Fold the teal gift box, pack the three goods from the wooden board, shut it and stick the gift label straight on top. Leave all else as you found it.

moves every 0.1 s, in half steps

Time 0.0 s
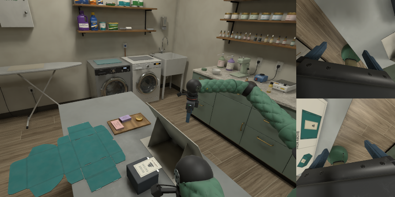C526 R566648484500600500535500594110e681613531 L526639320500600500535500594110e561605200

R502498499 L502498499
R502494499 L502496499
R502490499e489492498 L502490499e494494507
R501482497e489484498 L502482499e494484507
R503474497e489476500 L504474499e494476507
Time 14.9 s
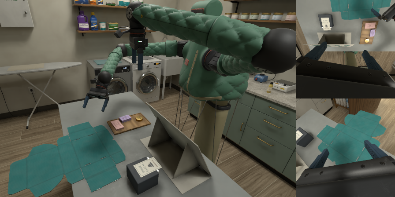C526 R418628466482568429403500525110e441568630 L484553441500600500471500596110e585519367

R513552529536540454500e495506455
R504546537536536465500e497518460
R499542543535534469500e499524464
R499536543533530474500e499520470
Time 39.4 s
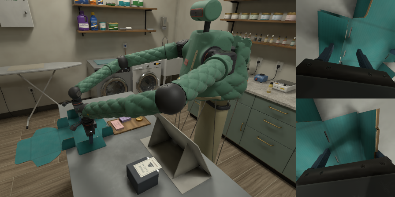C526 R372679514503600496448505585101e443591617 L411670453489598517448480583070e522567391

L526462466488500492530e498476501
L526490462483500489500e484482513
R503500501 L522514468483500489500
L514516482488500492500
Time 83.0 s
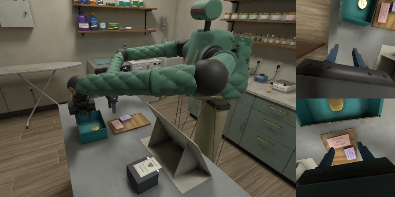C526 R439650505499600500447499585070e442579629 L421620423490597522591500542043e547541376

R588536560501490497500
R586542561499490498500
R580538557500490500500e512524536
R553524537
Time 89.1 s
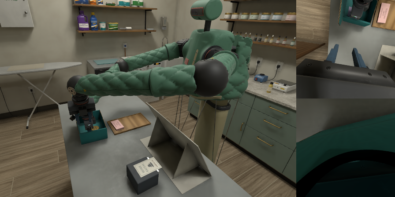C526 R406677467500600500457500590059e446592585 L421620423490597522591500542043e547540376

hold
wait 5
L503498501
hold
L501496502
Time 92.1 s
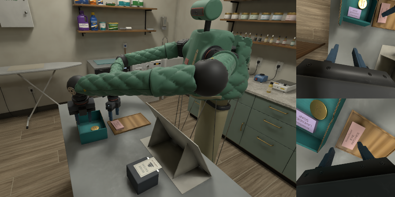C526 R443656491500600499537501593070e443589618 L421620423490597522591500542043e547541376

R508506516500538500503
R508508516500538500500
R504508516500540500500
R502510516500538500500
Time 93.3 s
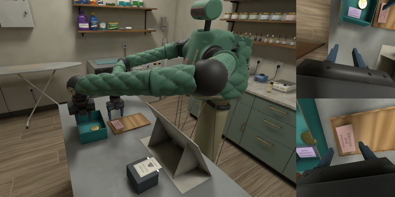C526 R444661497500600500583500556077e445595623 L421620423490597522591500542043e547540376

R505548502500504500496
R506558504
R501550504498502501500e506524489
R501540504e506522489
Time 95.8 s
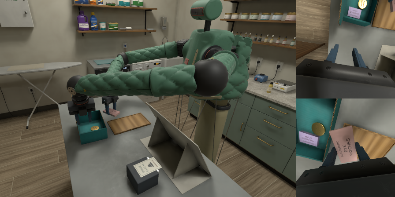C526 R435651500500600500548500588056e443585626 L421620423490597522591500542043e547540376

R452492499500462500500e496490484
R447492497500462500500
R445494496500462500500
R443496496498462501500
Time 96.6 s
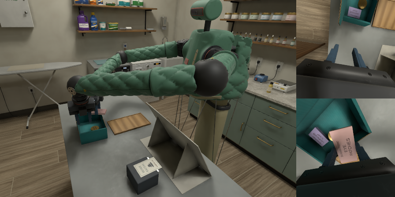C526 R412650498501600500495500600056e442581621 L421620423490597522591500542043e547540376

R443496496498462501500e496492463
R443496496499462503500
R443498496501460502500
R448496494500464500500
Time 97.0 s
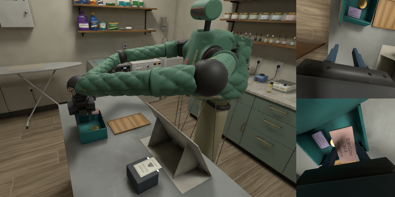C526 R399650497500600500467500594056e441579616 L421620423490597522591500542043e547540375

R467496498500478500500
hold
hold
hold
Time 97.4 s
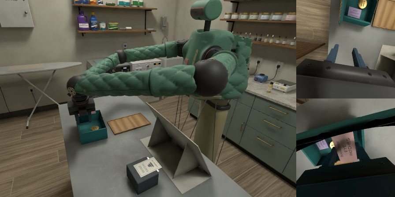C526 R395650496500600500458500591056e441578614 L421620423490597522591500542043e547540375

hold
R501532502
R501568502e507542469
R503588501500498500500e510548470
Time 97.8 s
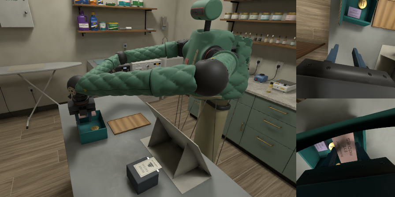C526 R395657496501600501458500591056e441582613 L421620423490597522591500542043e547540376

R503580501e510546470
R501572504e510544470
R501566504
R501544502
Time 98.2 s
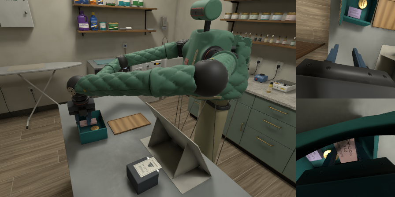C526 R395673496500600501457500590056e443589611 L421620423490597522591500542043e547540375

R503528503498500501510
R503508501498500501508
hold
R501496502
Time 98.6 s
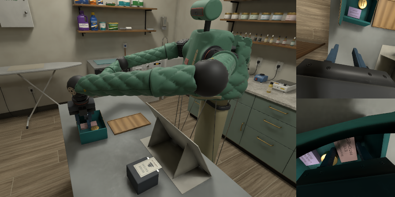C526 R395677496500600500458500591064e444592611 L421620423490597522591500542043e547540375

hold
hold
hold
R503464503
R503430503
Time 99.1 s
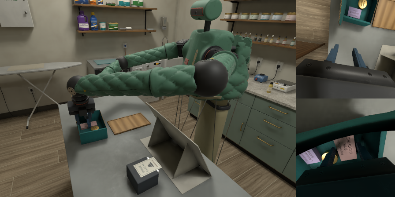C526 R395673496500600500457500591064e443591611 L421620423490597522591500542043e547541376

R501410502e490460491
R502414506e492464490
R501416513e492466497
R499424526500498500500
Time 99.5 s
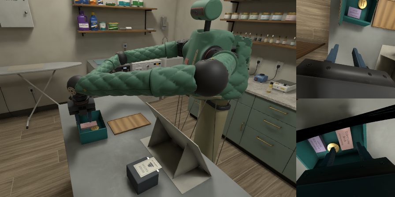C526 R395656498500600500457500590064e441582615 L421620423490597522591500542043e547540375

R494438556494488502500
R491456587490478502497
R488472608486474503500
R489480611486474503500e516498601
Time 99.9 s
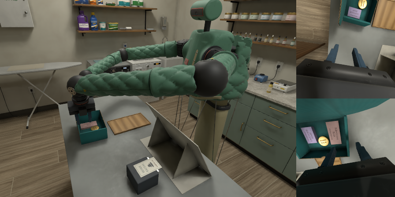C526 R393648515498600492444505583061e443578633 L421620423490597522591500542043e547541376

R489484611487474505500
R489484605489474504500
R483482590487474505500
R475478574486470503496
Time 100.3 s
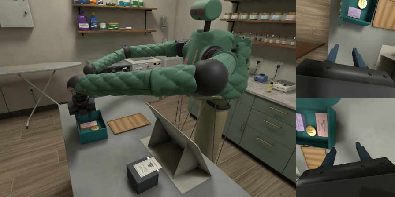C526 R391645533497599484431509572061e448577656 L421620423490597522591500542043e547541375

R476480544484468504500
R480480514483466506500e506508510
R481482495483466506500e499510492
R478480487483466506497e495512482
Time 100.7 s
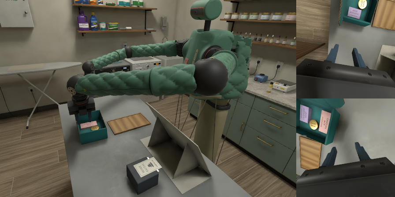C526 R385641538499596471414514549054e451578663 L421620423490597522591500542043e547540375

R478482483482466505500e492518475
R479480478483468506500
R477478479483468506500
R477478479483466506497 L497496508
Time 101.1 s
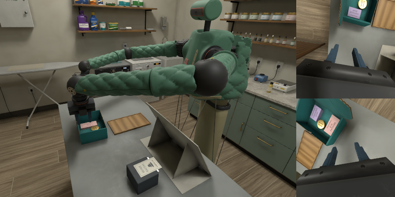C526 R380638533503592460404515526051e451580661 L421620423490597522591500542043e547541375

R475478480483466506500 L468496534
R476480477483466506500 L437498565e407504553
R475480480483466506500 L418500583497500499500e387504569
R476480482482468505497 L421500578e394506571
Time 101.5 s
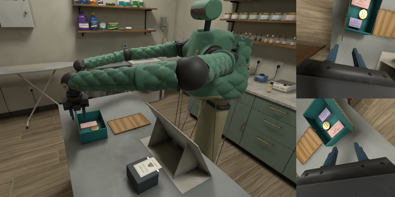C526 R374634528510587451401512500048e449583656 L407621435490597522591499542043e535540383

R477476479482466505500 L452498553
R481476479483466506500 L488496518
R484474476484466508500 L506492498
R484474474483466506496
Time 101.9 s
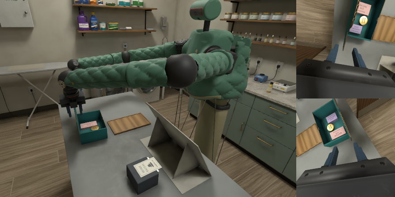C526 R369630524520581445403506475044e448586648 L403621440490597521591500542043e528540388

R481478477485468506500e483508423
R478480481485470506500e483504423
R485488489489482504500e488504440
hold
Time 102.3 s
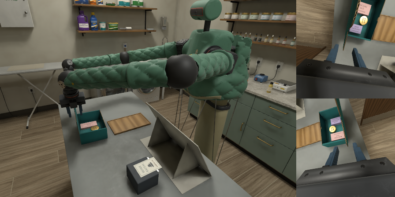C526 R365627521527577442409500458044e445586639 L403621439490597522591500542043e528540388

hold
R505494502500500500500
hold
R503496501
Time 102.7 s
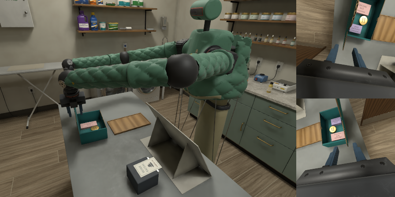C526 R366627521527576442409500458044e445586639 L404620439490597521591500542043e528539388

hold
hold
R502498499
L502498499
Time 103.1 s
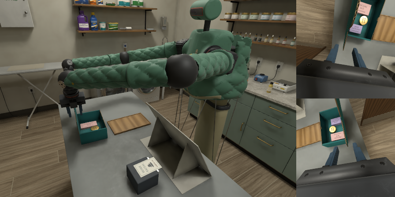C526 R366627520527576442409500458044e445586639 L403621439490597521591500542043e528540388

hold
hold
hold
R508518488501500502494 L497522510500502500495
R516536475501500502489 L493546516500502500490
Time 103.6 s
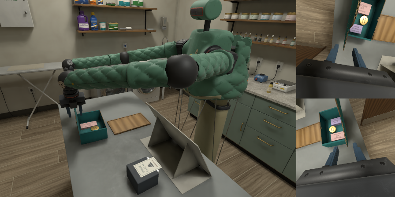C526 R366628520527577442409500458044e445587639 L403622439490597522591500542043e527541388

R518544469 L493554516
R514532475500502500495 L495544510500500500495
R515528477 L500538511e468526523
R515524479 L502534512e470524522
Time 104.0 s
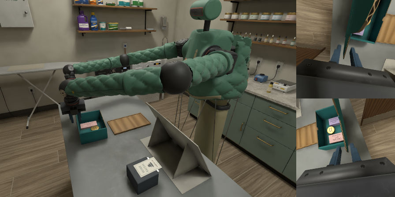C526 R369636514527577442409500458028e446591636 L402633442491597522591499542028e524546390

R511516489 L501516508e473526519
R506502498 Le480524514
hold
R503496501500500500472 L503498501500500500472
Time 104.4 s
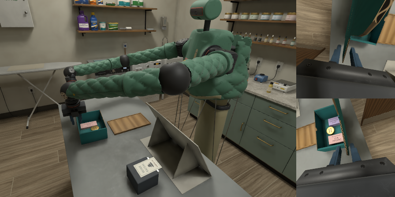C526 R370639512527577442409500458028e446592635 L401636443490597522591500542028e524547390

hold
hold
R501496502
hold
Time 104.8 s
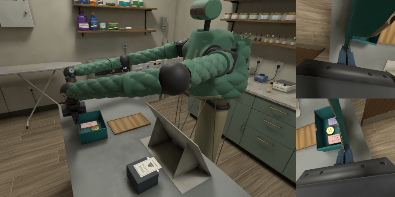C526 R370639512527577442409500458002e446592634 L401636443491597522591499542002e524547390

hold
R503496503500502500500 L503496503499498503500
R510496505497516503500 L508496505498484505500
R518496508496530506500 L516496509497470508500
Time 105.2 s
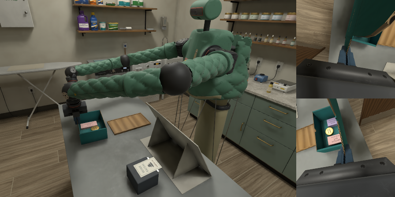C526 R371639512521577440406498465002e447593637 L402636443487597520588502548002e524547390

R523498510495536508500e514510553 L520496514497462510500e504490499
R525498510494538507500 L520496514497462510500e501484502
R524498508494538507500 L518498514499462509500
R524500506492538507500 L516498513499460509500
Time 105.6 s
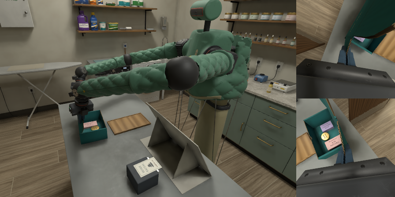C526 R375639514499575434401492492002e451593652 L406636446476596514571508570002e529542387

R523504504492540507500 L516502513500460511500
R522502502492540507500 L516500513500462511500
R524502501491538505500 L517500515500460511500e490492508
R524504501491538505500 L517500515501460513500e485490512
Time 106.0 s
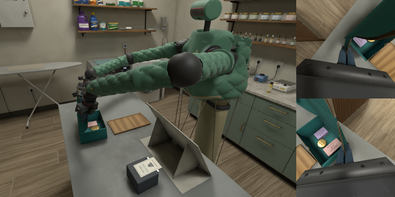C526 R379640514477570432403487520002e454593662 L409637448466594505548513587002e531538386

R524504501491538505500 L515500516502460512500
R525508499489538504500 L513502516502462512500
R523508498489538504500 L513504516502462512500
R524508495489536504500 L512504515503462514500
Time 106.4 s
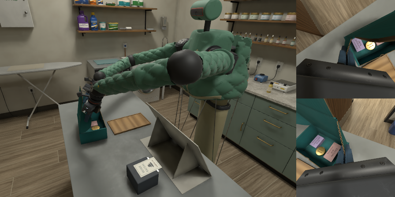C526 R384641514456563437413486547002e458598665 L411638451458591496522514597002e531537386

R521506494489536504500 L510504515505462513500
R521508492487536505500 L510504515505462513500e477520513
R521508492486536503500 L508504516505464513500e477520513
R519508493486536503500 L506504517505464513500e477522513
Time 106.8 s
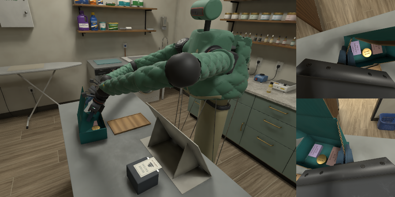C526 R387642513439557444427488567002e463612663 L413639454452587488497512599002e529539387

R518510491486534503500 L506506517507464512500
R517510489484536504500 L506506517508462514500
R517510489484536502500 L505506518508462514500
R517510489482534505500e524566450 L505506518506464517500
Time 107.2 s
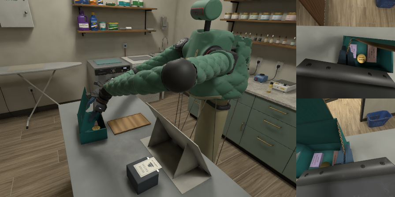C526 R390644510423549458451496587002e468627655 L414641457448582478466503594002e527544388

R519514493481528512500 L509510518502472523500
R521520498480518521500 L515514516496482529500e486540508
R520524501480512527500 L518520514491488533500e488548507
R519524504480508527500 L518520514491492531500e485546510
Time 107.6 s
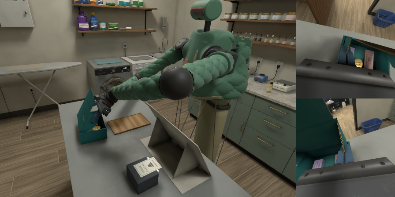C526 R394648510412531464463503593002e476640651 L416644460435570469454497589002e525551389

R511518502488504518500 L513514510493496520500e487538509
Le488516509
L501500504500500500500
hold
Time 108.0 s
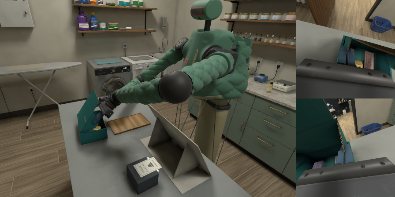C526 R394649510410524464464504593002e480645651 L417646460431565466453496588002e525555389

L501496504500500500522
hold
hold
hold
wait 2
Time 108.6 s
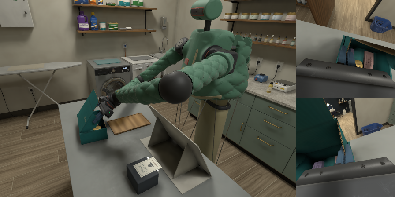C526 R394649510410524464463504593002e480645651 L417646460431565466453496588013e525555389

hold
L501498502
L505494502499502498505
L530470512499506496500
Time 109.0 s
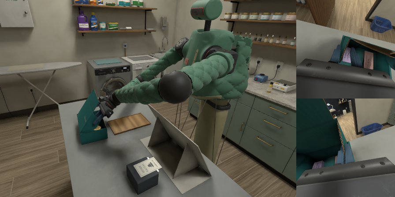C526 R394649510410524463463504593002e480645651 L417646461432565467453496588029e525555389

L556442523497508493507e515464490
L564424531501508487500e516448492
L556420534505506481509e512444498
L547416538508502477500e507442502
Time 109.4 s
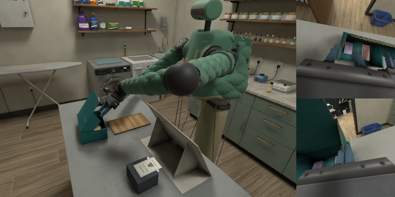C526 R395649510410524463463504593002e480645651 L428632466436571471458499591045e530545386

L539416539510500475507e502442506
L519418538513500472500
L499426537514500469504
L471438535515500466500
